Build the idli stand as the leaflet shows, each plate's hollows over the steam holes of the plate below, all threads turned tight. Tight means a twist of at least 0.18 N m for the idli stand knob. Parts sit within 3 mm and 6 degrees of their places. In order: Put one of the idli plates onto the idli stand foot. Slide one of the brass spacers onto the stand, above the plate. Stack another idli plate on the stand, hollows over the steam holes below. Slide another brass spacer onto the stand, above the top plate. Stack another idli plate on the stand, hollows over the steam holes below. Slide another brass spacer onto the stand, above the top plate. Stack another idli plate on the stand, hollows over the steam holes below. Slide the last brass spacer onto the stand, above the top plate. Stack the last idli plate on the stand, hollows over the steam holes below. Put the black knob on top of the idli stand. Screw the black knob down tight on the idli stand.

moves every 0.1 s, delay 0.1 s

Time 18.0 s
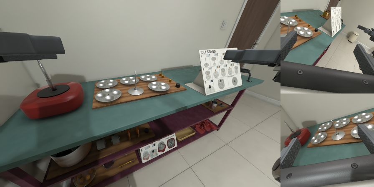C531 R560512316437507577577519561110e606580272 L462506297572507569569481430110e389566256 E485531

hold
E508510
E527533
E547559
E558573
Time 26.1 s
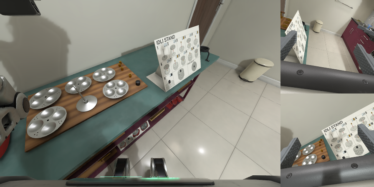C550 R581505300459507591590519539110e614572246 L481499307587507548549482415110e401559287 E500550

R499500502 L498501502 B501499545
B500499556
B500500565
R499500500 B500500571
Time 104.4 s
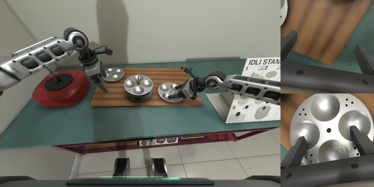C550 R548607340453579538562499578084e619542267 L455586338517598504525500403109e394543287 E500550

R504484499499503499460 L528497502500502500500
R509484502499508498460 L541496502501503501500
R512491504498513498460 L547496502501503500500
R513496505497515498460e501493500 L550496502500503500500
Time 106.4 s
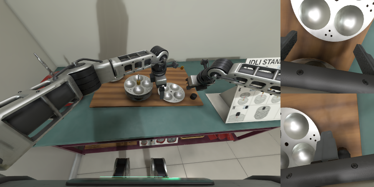C550 R572602345497591542600500508000e619539268 L528603341517599501508500400109e457548304 E500550

hold
R499505500 L500504500
R499511499 L500509499
R499514499 L501513499
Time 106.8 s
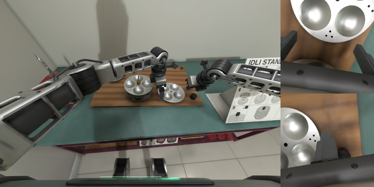C550 R572605345497591542600500508000e619540268 L528605341517599501508500400109e457549304 E500550

R499514500 L501514500
R498511500 L502511501
R497507500 L503507501
R495503500 L505503500
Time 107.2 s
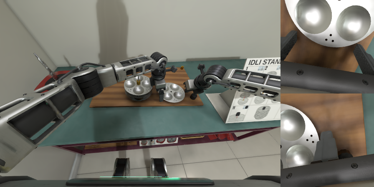C550 R571609345497591542600500508000e618541269 L529610341517599501508500400109e458551303 E500550

R494501499 L506501500
R494500499 L506500500
R495500500 L505500500
R495500500
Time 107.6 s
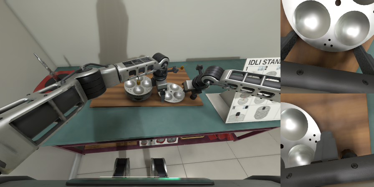C550 R569610345498591542600499507000e618542270 L531610341516599501508500400110e461551302 E500550

L505499500
hold
L504499500
R495498499 L504497500
R493486499e501492501 L502485500
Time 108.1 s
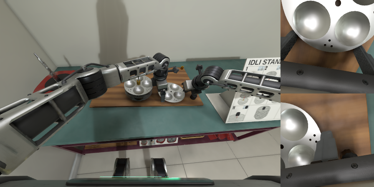C550 R569610345498591542600499507000e618542270 L531610341516599501508500400110e461551302 E500550

R490472499 L499471500
R483461499 L492460500
R477457498499500502500 L486455500
R473454498 L482453500500501498500
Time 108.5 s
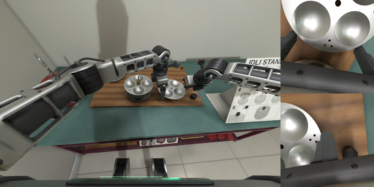C550 R566597345499591542600499506000e617537272 L527598341516599501507500400110e455544305 E500550

R472454498500500501500 L481454500
R470456498 L479456500500501499500
R466459498500500501500e485483521 L475458500500501499500
R460466498500500502500 L469464500500502498500
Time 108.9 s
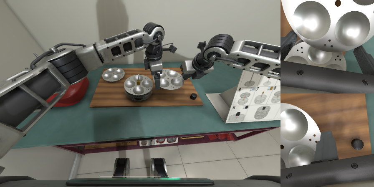C550 R556579344499591542600499504000e613531279 L517580341516599501506500400110e444536307 E500550

R454473497500501502500 L463472500500502498500
R450484497500501501500 L459483500500502499500
R447493497500501501500 L456493500500502499500
R447499497500501502500 L456499501500503498500
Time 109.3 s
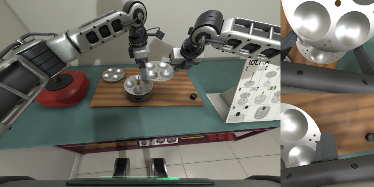C550 R538570344501591542600498501000e600528291 L500570342516599501503500400110e428534306 E500550

R449502497500501502500 L458502501
R461506497 L470506500500502499500
R474509498 L483509499
R486507499500499502500 L495506499
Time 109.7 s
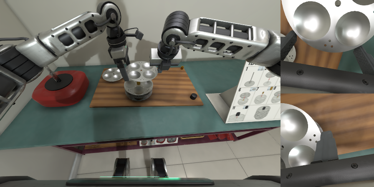C550 R522572343502591542600499498000e589528298 L483572343516599500499500400110e416536302 E500550

R492502499 L501502499
hold
R495499499500499501500
hold
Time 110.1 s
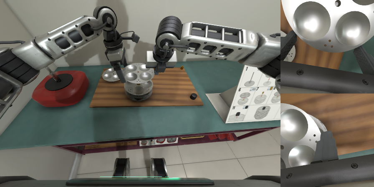C550 R520573343502591542600499498000e587529299 L481574342516599500500500400110e415537302 E500550

L504499500
R496502498500500502500 L505502500500502498500
R496506497500501502500 L505505501
R496507498e499501501 L505506501500502499500
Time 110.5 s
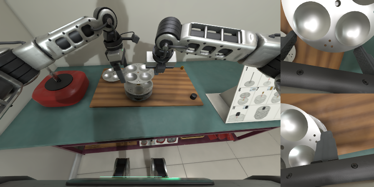C550 R520574343502591542600499496000e587530299 L481575343516599500498500400110e415537302 E500550

R496505499e499499501 L504504500
R495503499 L504504499
R495503499 L504504499
R496504499 L504504500
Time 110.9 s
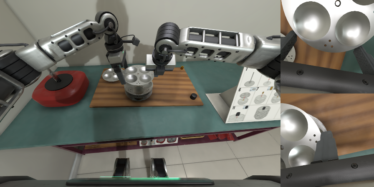C550 R520577343503591542600499496000e588530299 L481577343516599500497500400110e416538302 E500550

R496504499 L504504500
hold
L504500499
hold
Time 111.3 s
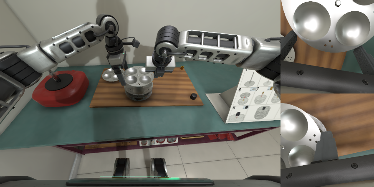C550 R520578343502591542600499496000e588530299 L481578343516599499497500400110e416539301 E500550

hold
R496511500 L504511500
R496522500 L504521500
R496523500 L504522500
R496516499 L504516499
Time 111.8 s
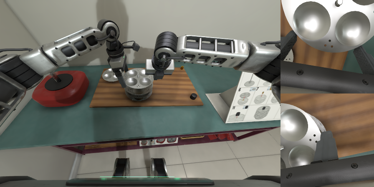C550 R520584343502591542600499496000e588534298 L481584343516599499497500400110e415542301 E500550

R497508499 L502508499
R500502499 L500502499
R504500499 L496500500
R507500500 L493500500
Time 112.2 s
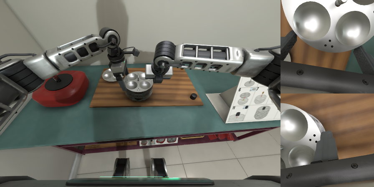C550 R520587342501591542600500497000e589535298 L481588343517599500497500400110e414543300 E500550

R506500500 L494500500
hold
hold
hold
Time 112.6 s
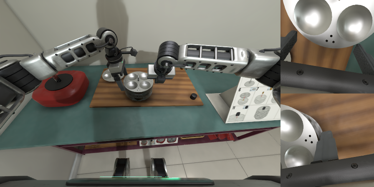C550 R522587342501591542600500497000e590535297 L479588343517599500497500400109e413543300 E500550

R503496500 L493491503500496499500
R508491501500500500538 L486484506500492498475
R514490505501500500500 L487485509500488497500
R518494510502501500500 L491492512500485496500
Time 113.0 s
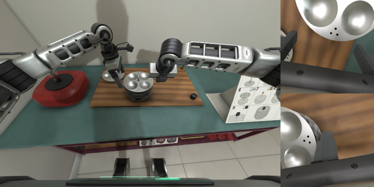C550 R525584343501591542600500497028e593534296 L475583345520598502508500400085e410542299 E500550

R520500516503501499500 L493496514501483496500
R519504520504501499500 L493497514501482496500
R519507521504501500500 L494497514501482496500
R520507522504502500500 L494498514502482496500
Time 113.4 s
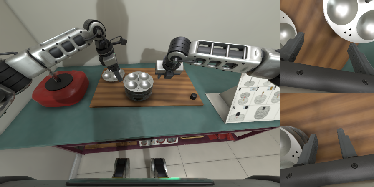C550 R534585351502588547600500496038e597535293 L472581351525597509534500406084e408542297 E500550

R519507521503502500500 L494498514502482496500
R519506521503501500500 L493497514502482496500
R520506521504501500500 L493497514503482497500
R520507521504501500500e504500497 L494498514503483497500
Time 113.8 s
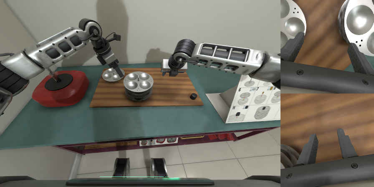C550 R542588360503586551600500493038e600536291 L469580357526595519558500419084e406542296 E500550

R519507520504502500500 L494498514503483497500e499505498
R519506521504502499500 L492499515503482497500
R519507521504501499500 L493500514503482497500
R519507520504501500500 L493499515504483497500
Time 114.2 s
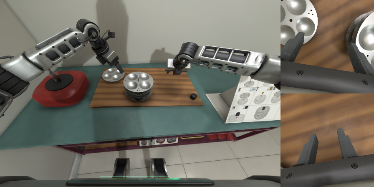C550 R551592369505583556600500491038e601537290 L467580364524592529577500437084e406544296 E500550

R519506520504501500500 L492500514504483498500
R519505521504501500500 L492502514504482498500
R519506521504502500500 L492504514504482498500
R519506521504502499500 L492505514504482498500
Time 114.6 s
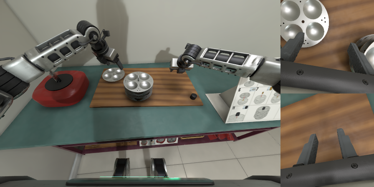C550 R559594378506580560599500489038e601539290 L463580370518590540591500459084e406545295 E500550

R519505521504501499500 L492507514504482499500
R519504521503501500500 L492508514504483499500
R519505521503501500500 L491509514504483499500
R519505521504501500500 L490510514504482499500
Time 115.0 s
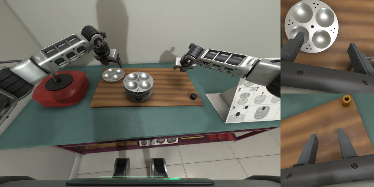C550 R568597387508577564599500487038e599541291 L460584376508587549599500485084e408547296 E500550

R520504521504502499500 L491511514504482500500
R520504521504502499500 L492512513505483500500
R519504520504501500500 L491513513505482501500
R517504519504501500500 L490513513504482501500
